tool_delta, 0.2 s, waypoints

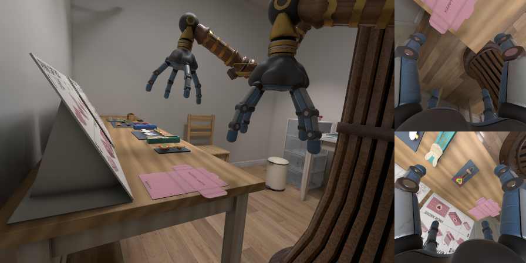R -91 -25 791, -13 99 -10, 47 -3 -88, 195, tips 0 -110 179, 109 0 179, 0 109 179, -109 0 179. L 184 66 455, 0 100 0, -38 0 92, 195, tips 0 110 179, 110 0 179, 0 -110 179, -110 0 179. Camera 211, 1 15 99, 100 -7 0

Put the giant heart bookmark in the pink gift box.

R489505500500500498500 L500500500
